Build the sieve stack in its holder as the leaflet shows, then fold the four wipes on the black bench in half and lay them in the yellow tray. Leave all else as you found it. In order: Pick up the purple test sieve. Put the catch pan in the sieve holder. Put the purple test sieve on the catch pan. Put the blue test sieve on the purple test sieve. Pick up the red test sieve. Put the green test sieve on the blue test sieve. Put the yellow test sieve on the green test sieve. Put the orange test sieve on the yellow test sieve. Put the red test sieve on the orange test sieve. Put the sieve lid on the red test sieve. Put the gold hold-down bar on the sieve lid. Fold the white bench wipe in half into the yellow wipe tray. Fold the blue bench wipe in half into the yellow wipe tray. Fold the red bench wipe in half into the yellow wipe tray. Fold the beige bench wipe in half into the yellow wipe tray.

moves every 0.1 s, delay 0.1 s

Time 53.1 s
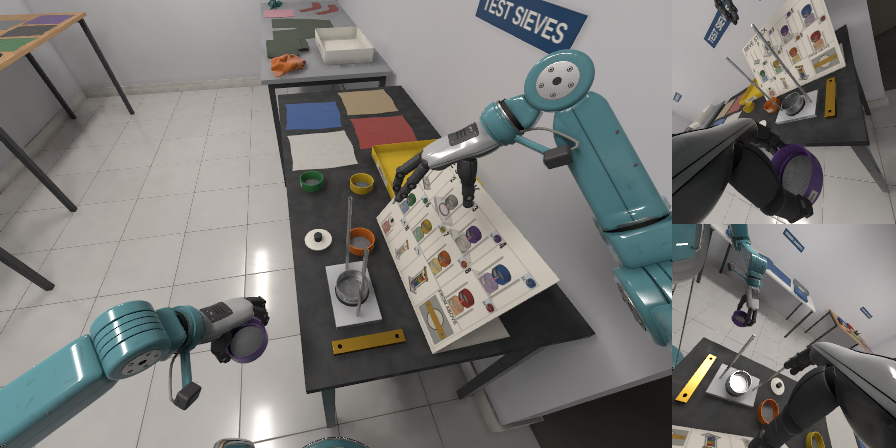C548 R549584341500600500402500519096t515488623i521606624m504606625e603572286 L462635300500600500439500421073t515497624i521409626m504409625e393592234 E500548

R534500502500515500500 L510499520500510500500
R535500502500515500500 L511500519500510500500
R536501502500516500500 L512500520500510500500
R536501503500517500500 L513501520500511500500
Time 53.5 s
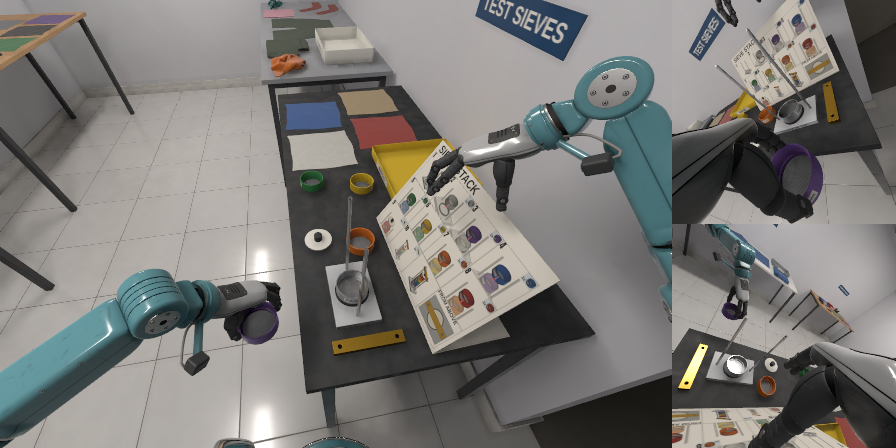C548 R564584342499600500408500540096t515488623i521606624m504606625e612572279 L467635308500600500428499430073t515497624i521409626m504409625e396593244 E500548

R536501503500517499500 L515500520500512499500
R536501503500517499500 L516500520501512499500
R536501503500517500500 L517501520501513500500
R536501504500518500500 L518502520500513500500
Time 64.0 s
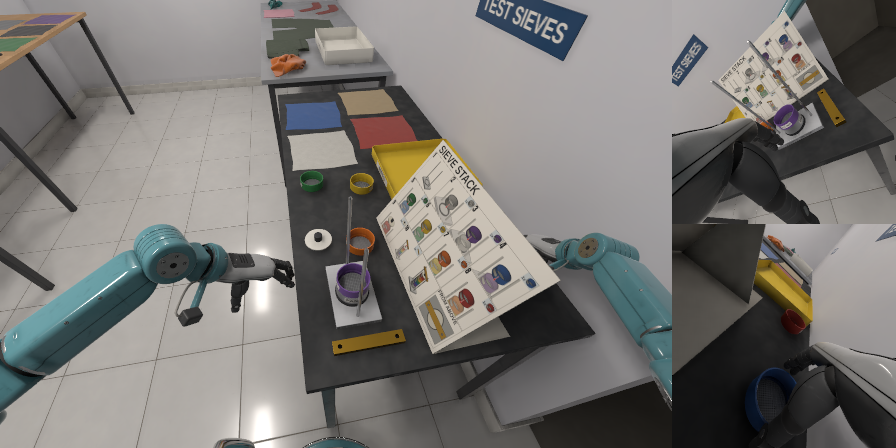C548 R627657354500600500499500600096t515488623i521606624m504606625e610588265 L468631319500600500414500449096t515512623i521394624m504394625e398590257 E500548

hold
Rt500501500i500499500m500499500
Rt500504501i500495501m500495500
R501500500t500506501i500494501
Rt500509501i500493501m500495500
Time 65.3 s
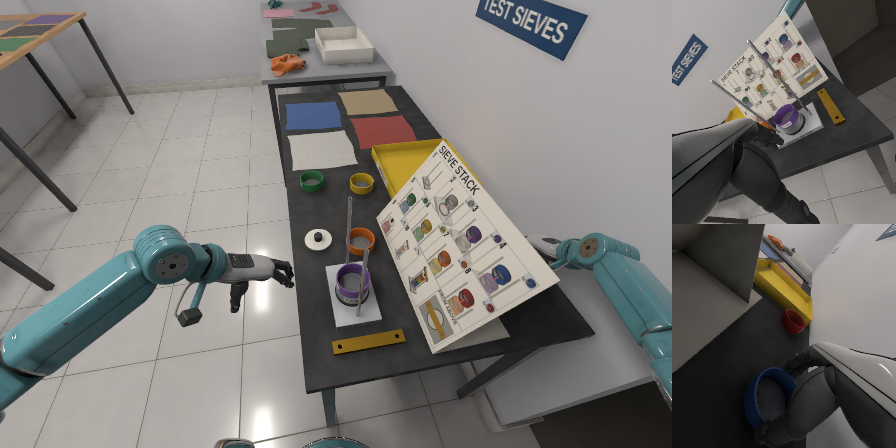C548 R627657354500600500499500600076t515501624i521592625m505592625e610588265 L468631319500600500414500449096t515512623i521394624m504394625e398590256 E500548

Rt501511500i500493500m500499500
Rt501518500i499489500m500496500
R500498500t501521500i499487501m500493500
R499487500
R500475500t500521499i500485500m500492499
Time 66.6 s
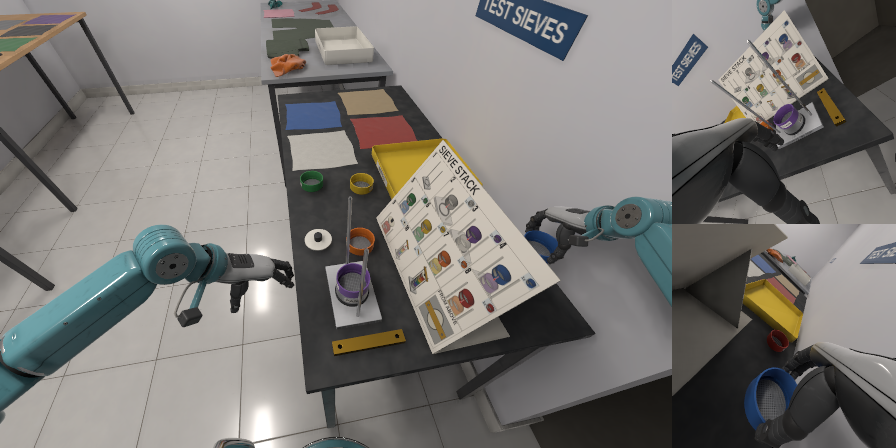C548 R626630354500600500494500600073t515503624i522590625m504591625e620582259 L468631319500600500414500449096t515512623i521394624m504394625e398590256 E500548

R496463498500496501500
R495463498500496501500
R494465498500496500500
R493466498500495500500
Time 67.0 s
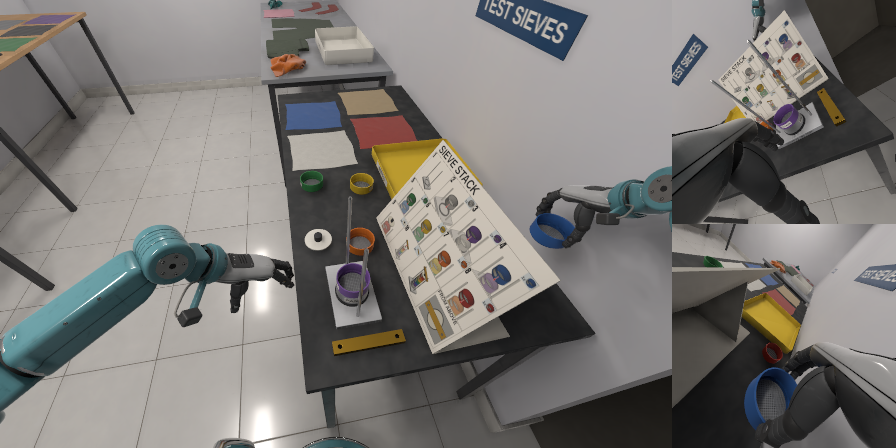C548 R624614353500600500489500599073t515503624i522590625m504591625e624577258 L468631319500600500414500449096t515512623i521394624m504394625e398590256 E500548

R490468498500492500500t502522500i499487500m501493500
R487469498500488500500
R482469497499485500500
R477468497499484501500
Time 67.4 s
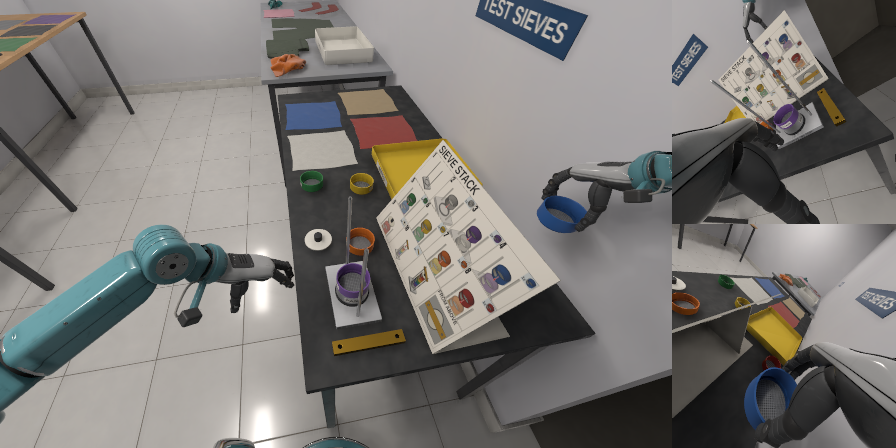C548 R620600352500600501477499597073t515503624i522591625m504591625e626572260 L468631319500600500414500449096t515512623i521394624m504394625e398590256 E500548

R472469497500484501500
R469472496500483500500
R467477495500483500500
R465482496500483500500
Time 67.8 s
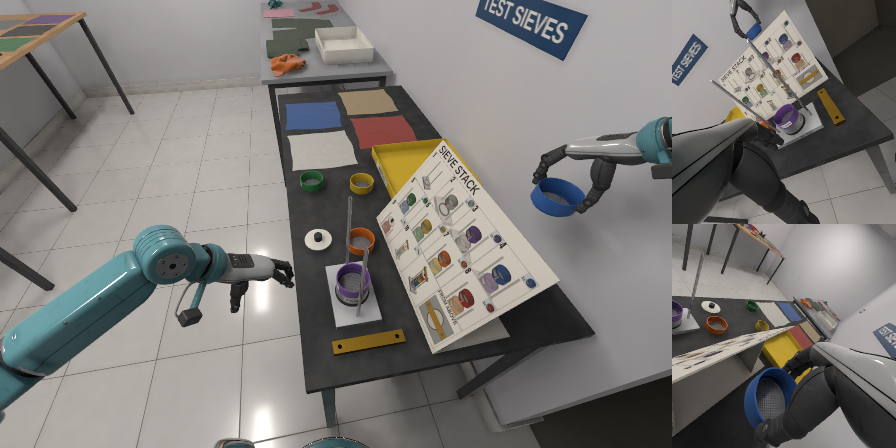C548 R609587350500600500454500589073t515503625i522591625m504591625e625568265 L468631319500600500414500449096t515512623i521394624m504394625e398590256 E500548

R465489496500482501500
R464494495499482501500
R464497495499482500500
R463498495500482500500
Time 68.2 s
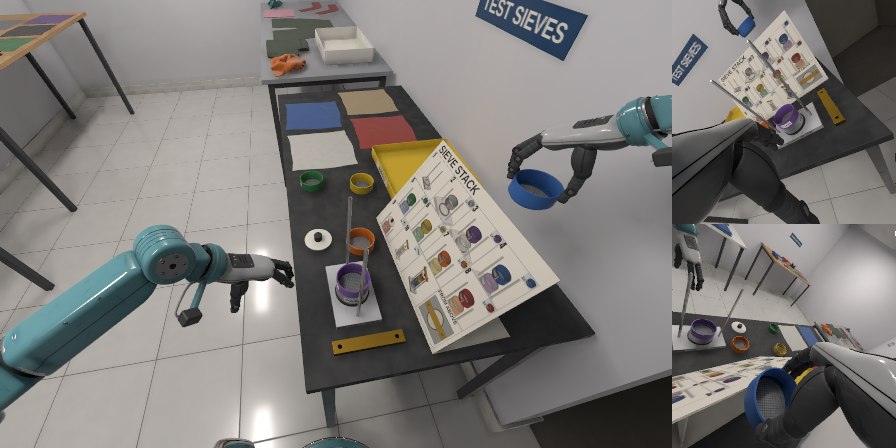C548 R594582348500600500432500573073t515503625i522591625m504591625e622567271 L468631319500600500414500449096t515512623i521394624m504394625e398590256 E500548

R461498495500482501500
R460498495500482500500
R460499495500482500500
R459499495500483500500
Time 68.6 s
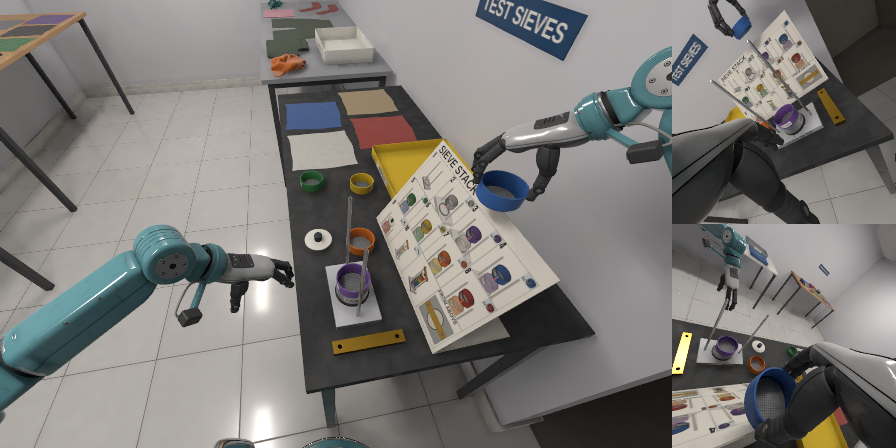C548 R577581346500600500415500552073t515503625i522591625m504591625e616568277 L468631319500600500414500449096t515512623i521394624m504394625e398590256 E500548

R458499495500483501500
R458499495500482501500
R458499495500482500500
R458499495500483500500
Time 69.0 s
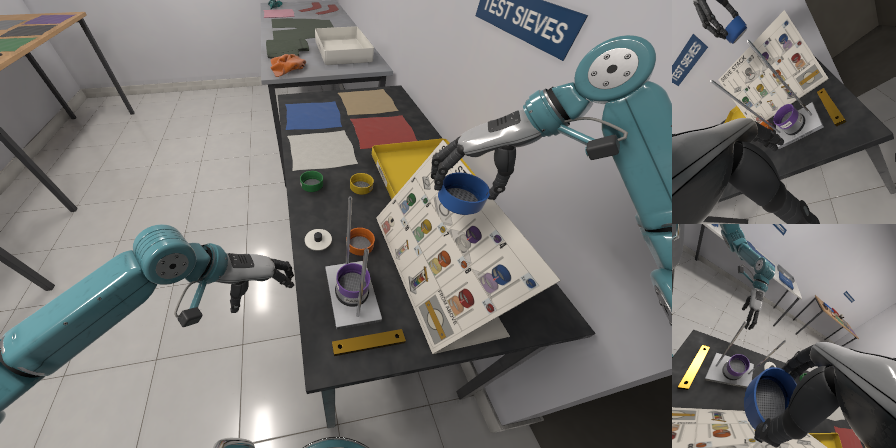C548 R559580344500600500404500528073t515503625i522591625m504591625e607569285 L468631319500600500414500449096t515512623i521394624m504394625e398590256 E500548

R457500495500484500500
R455502494500486500500
R452504494500487501500
R451507494500488501500
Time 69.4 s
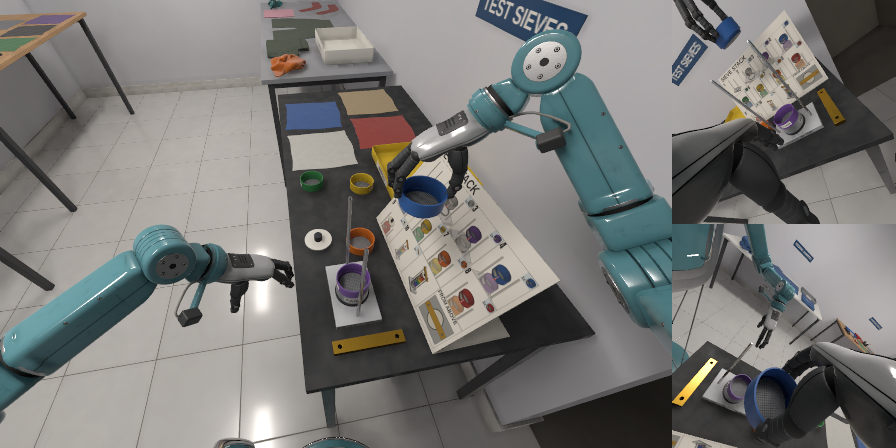C548 R540581341500600500400500504073t515503625i522591625m504591625e596569292 L468631319500600500414500449096t515512623i521394624m504394625e398590256 E500548

R456509495500488500500
R463511496500489500500
R474515497500492500500
R484519498500494500500
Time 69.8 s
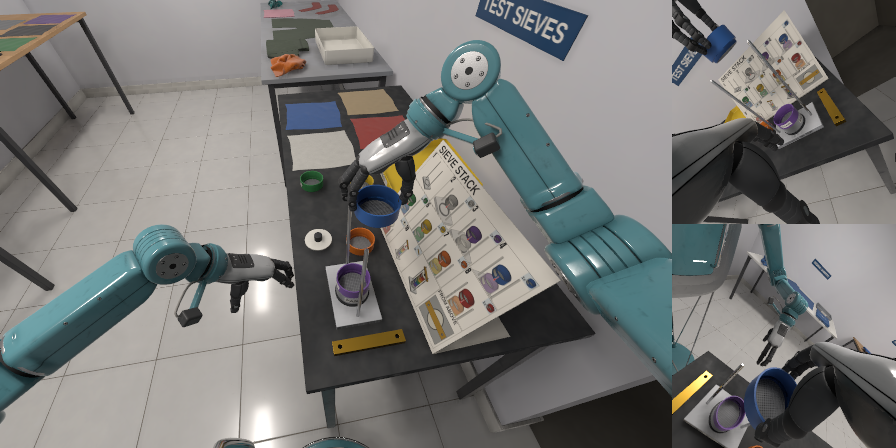C548 R521584339500600500401500486073t515503625i522591625m504591625e583569296 L468631319500600500414500449096t515512623i521394624m504394625e398590256 E500548

R490528498
R493536499
R496539499
R498538500
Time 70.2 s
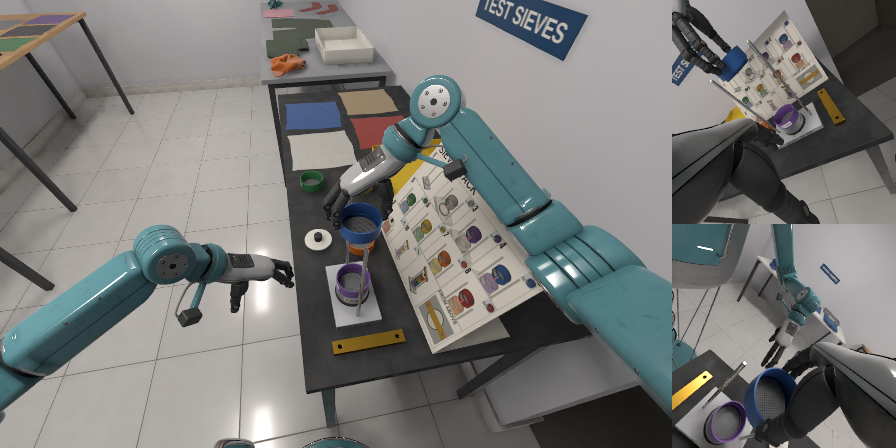C548 R516596338500600500402500481073t515503625i522591625m504591625e579574295 L468631319500600500414500449096t515512623i521394624m504394625e398590256 E500548

R499536500
R500534500
R500532500
R500532500
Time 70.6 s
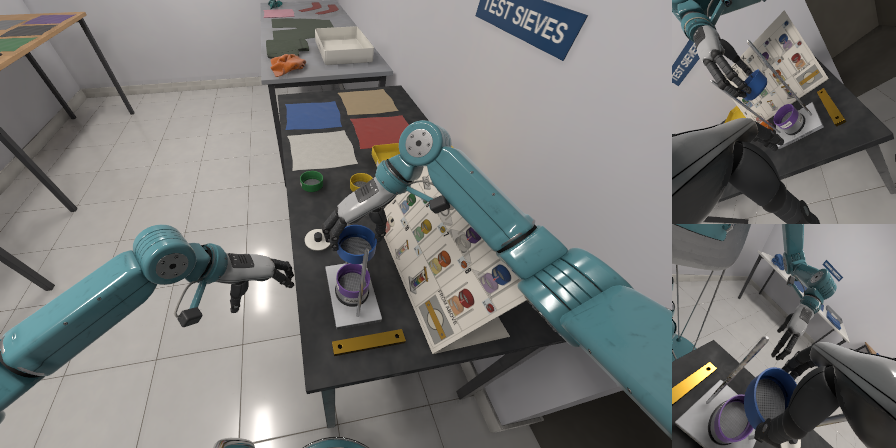C548 R515612338500600500402500481073t515503625i522591625m504591625e579580291 L468631319500600500414500449096t515512623i521394624m504394625e398590256 E500548

R500531499
R500531500
R500531500
R500528500
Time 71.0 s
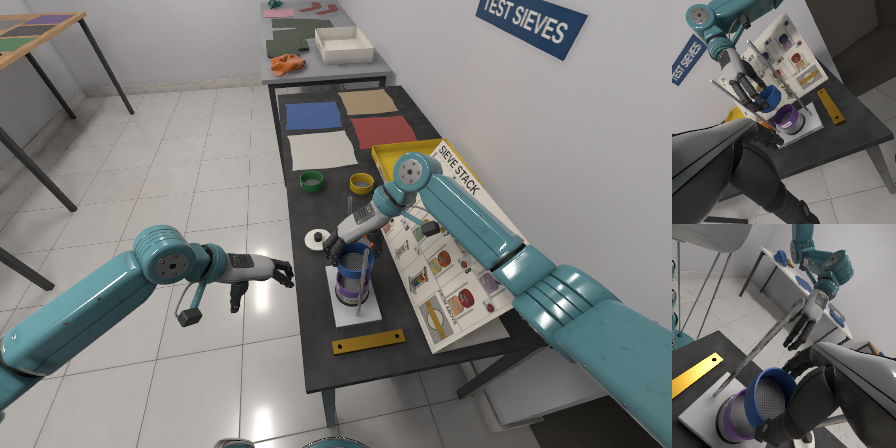C548 R515626338500600500402500481073t515503625i522591625m504591625e577584288 L468631319500600500414500449096t515512623i521394624m504394625e398590256 E500548

R500517499
hold
R500500500
hold
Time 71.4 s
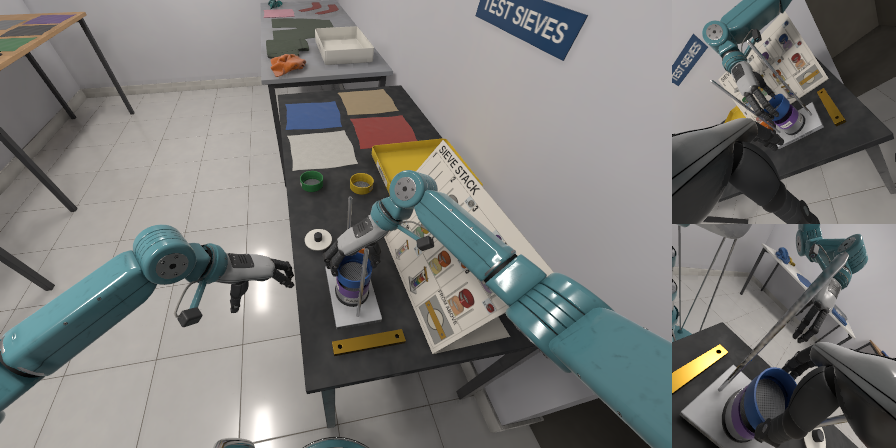C548 R515633338500600500402500481073t515503625i522591625m504591625e576586286 L468631319500600500414500449096t515512623i521394624m504394625e398590256 E500548

hold
R500502500
R500504500
R500504500
R500504500501500500500
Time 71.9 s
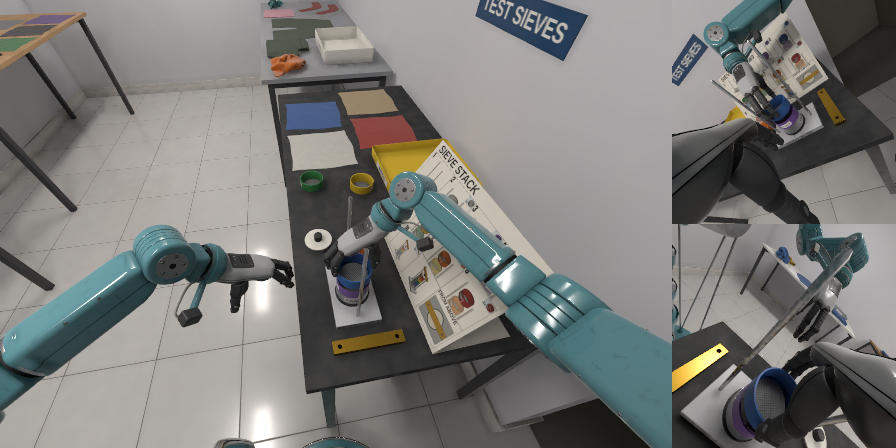C548 R515634338500600500402500481073t515503625i522591625m504591625e576586286 L468631319500600500414500449096t515512623i521394624m504394625e398590256 E500548

R500505500
R500505500
R500504500
R500504500
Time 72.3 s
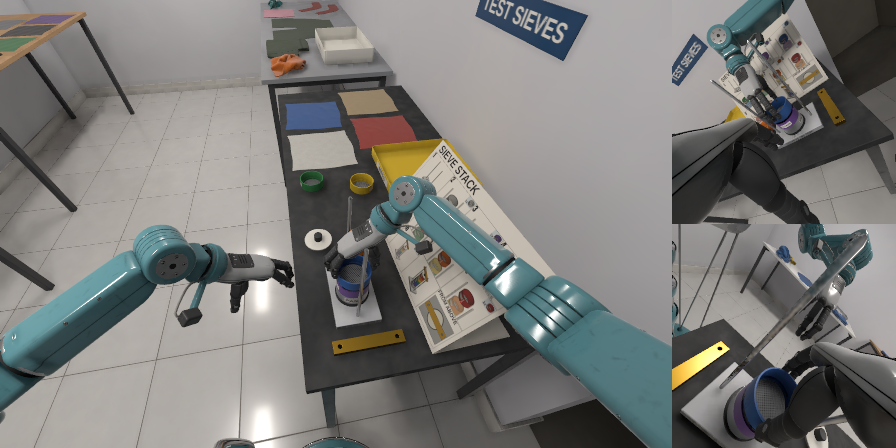C548 R515636338500600501402500481073t515503625i522591625m504591625e576587286 L468631319500600500414500449096t515512623i521394624m504394625e398590256 E500548

R500505500
R500505500
R500504500
R500504500
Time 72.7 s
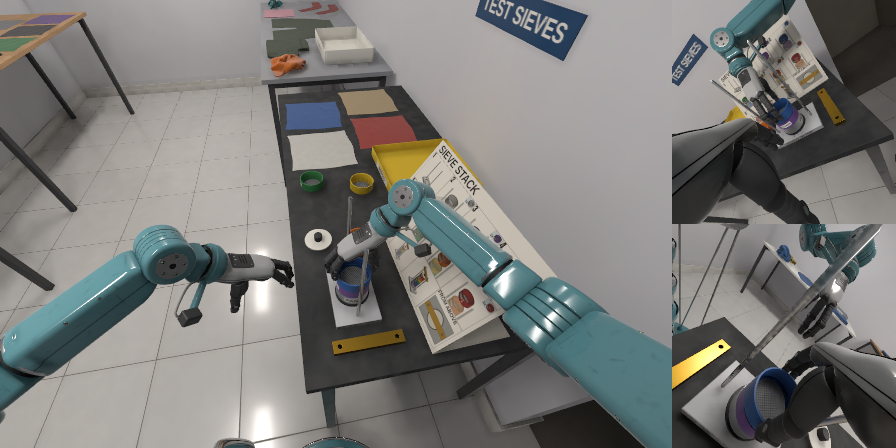C548 R515638338500600501402500481073t515503625i522591625m504591625e575587286 L468631319500600500414500449096t515512623i521394624m504394625e398590256 E500548

hold
hold
R500500500
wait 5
Rt501511500i499493500m500496500
Rt499500500i500499500m500499500
Rt500499500i500501500m500501500
Rt500499500i500502500m500502500
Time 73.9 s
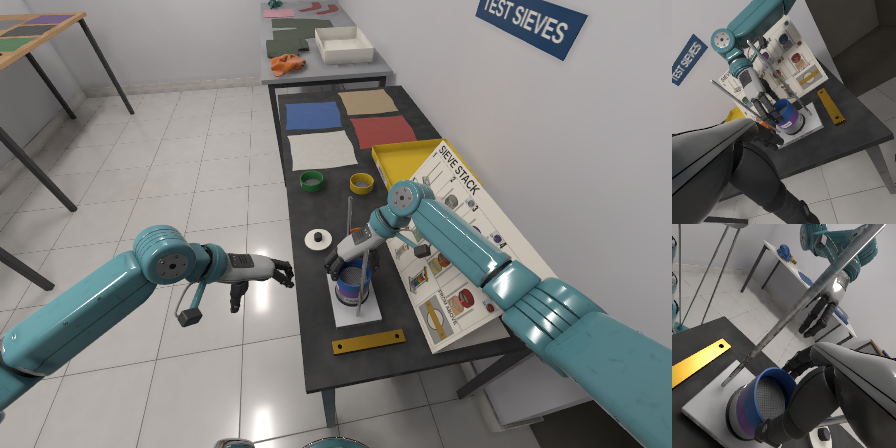C548 R515639338500600501402500481075t515501624i521591625m504591625e575587286 L468631319500600500414500449096t515512623i521394624m504394625e398590256 E500548

Rt500499500i500502500m500503500
Rt500498500i500503500m500503500
Rt500492500i500508500m500508500
Rt500488499i500512499m500513500
hold
Rm500506500
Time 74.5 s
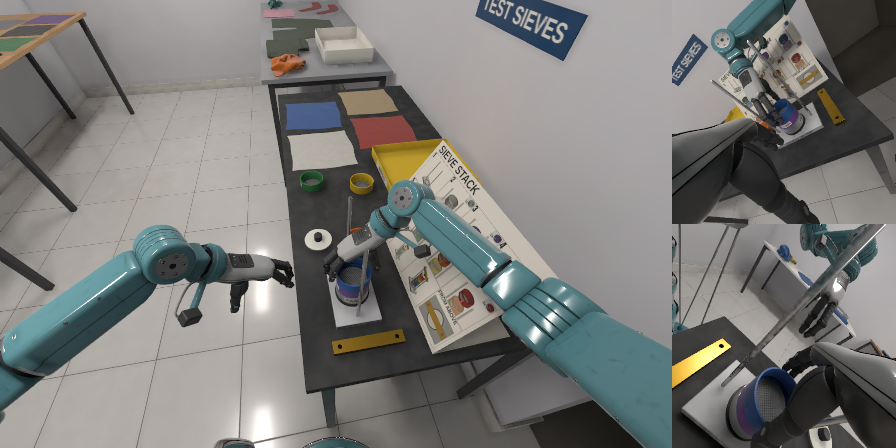C548 R515639338500600501402500481094t515492624i522602625m504601626e575588286 L468631319500600500414500449096t515512623i521394624m504394625e398590256 E500548

hold
hold
hold
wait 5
R500495500
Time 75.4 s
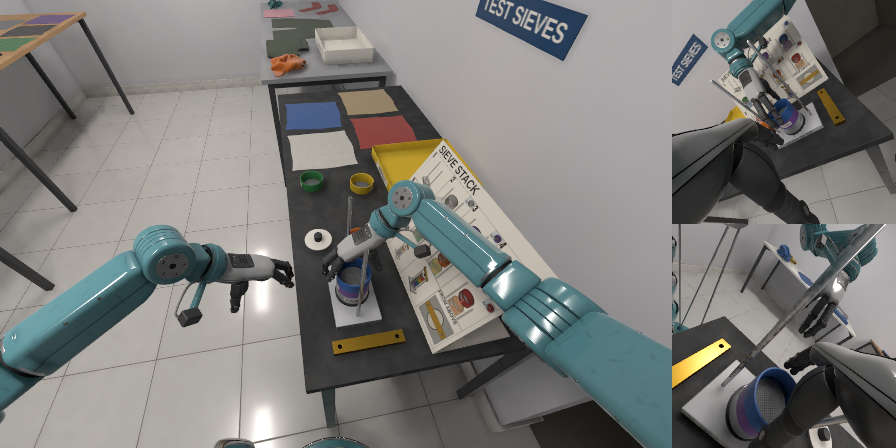C548 R515639338500600501402500481096t515488623i522606624m504607626e575588286 L468631319500600500414500449096t515512623i521394624m504394625e398590256 E500548

R500487500
R500479501499500500500
R500473501
R500467500
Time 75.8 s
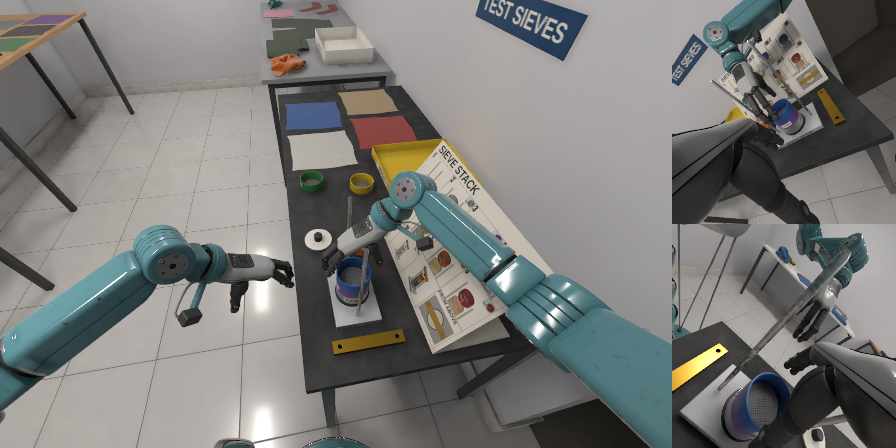C548 R515632338500600500402500481096t515488623i522606624m504607626e576586286 L468631319500600500414500449096t515512623i521394624m504394625e398590256 E500548

R501462500
R501456500
R501451501
R502451501499501500500
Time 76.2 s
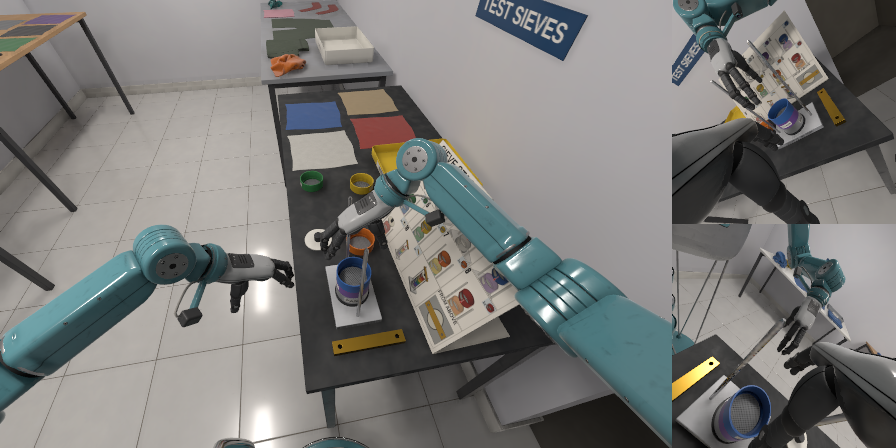C548 R515615338500600500402500481096t515488623i522606624m504607626e578582289 L468631319500600500414500449096t515512623i521394624m504394625e398590256 E500548

R504454501499503500500
R510460502499505500500
R519465503500508500500
R526472504500509500500
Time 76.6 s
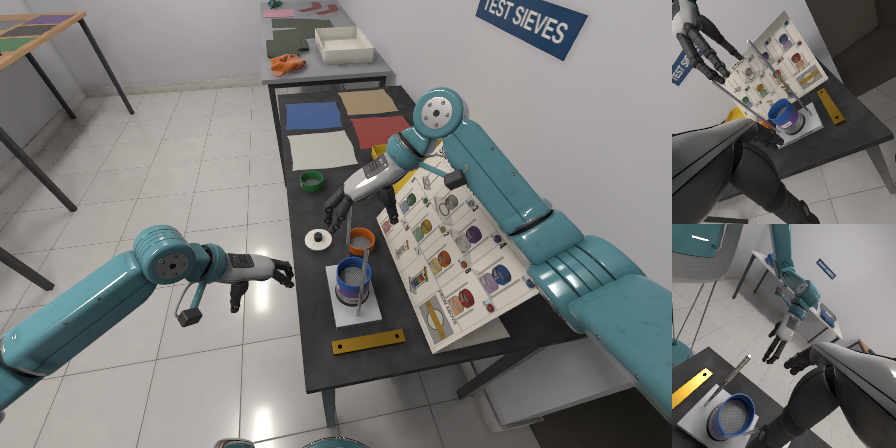C548 R519596339500600500401500487096t515488623i522606624m504607626e581575293 L468631319500600500414500449096t515512623i521394624m504394625e398590256 E500548

R529478503500509500500
R528483503500507500500
R525487503499506500500
R518491503499504500500
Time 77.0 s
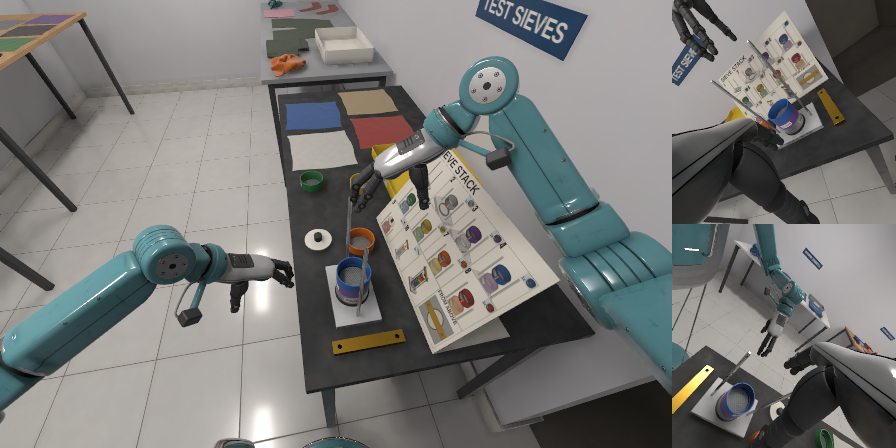C548 R531587340500600500400500499096t515487623i522606624m504607626e589572293 L468631319500600500414500449096t515512623i521394624m504394625e398590256 E500548

R509496502
hold
hold
hold
B500497504
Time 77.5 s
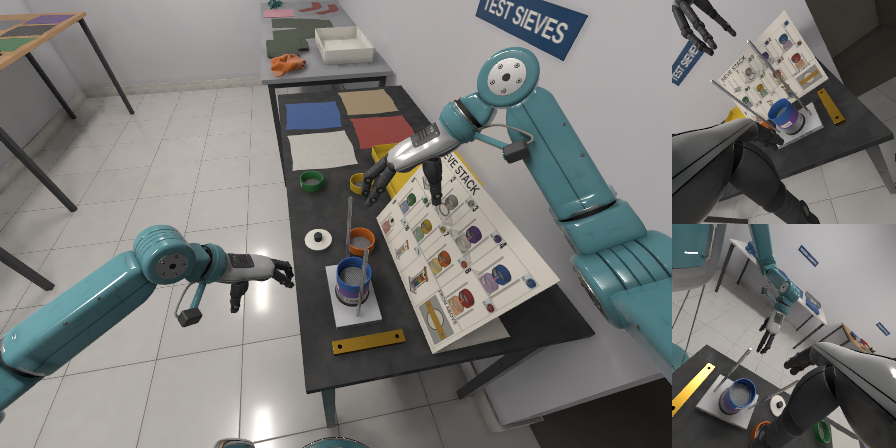C548 R534585341500600499400500502096t515487623i522606624m504607626e592571292 L468631319500600500414500449096t515512623i521394624m504394625e398590256 E500548

B501488515
B502476531
B503464546
B504455558
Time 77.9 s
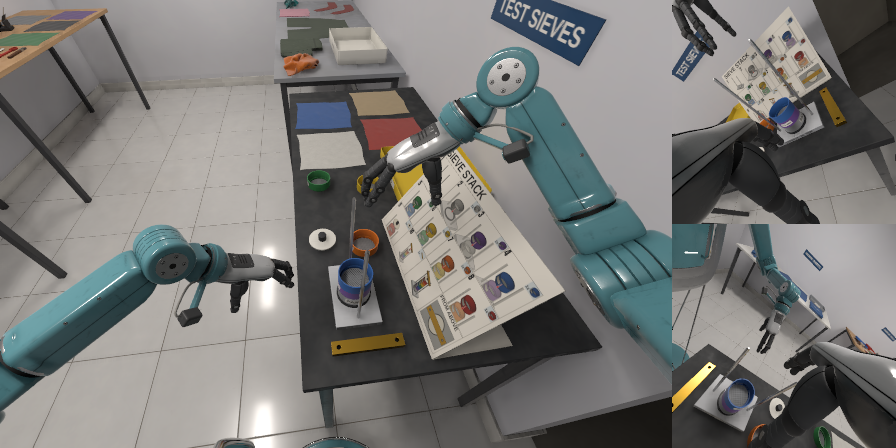C548 R534585341500600499400500502096t515487623i522606624m504607626e591571291 L468631319500600500414500449096t515512623i521394624m504394625e397590258 E500548

B505450565
R500500500 B506449566
B506451564
B505456558
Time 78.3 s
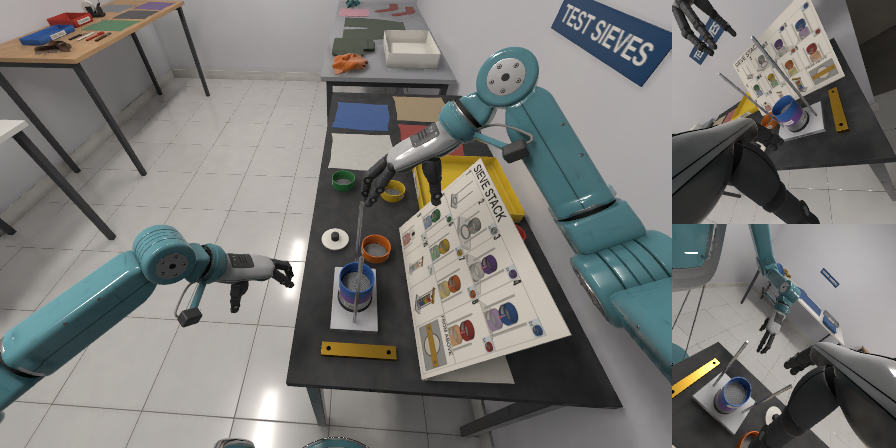C548 R534585341500600499400500502096t515487623i522606624m504607626e591571293 L468631319500600500414500449096t515512623i521394624m504394625e398590256 E500548

B504464547
B502475532
B501488516
hold
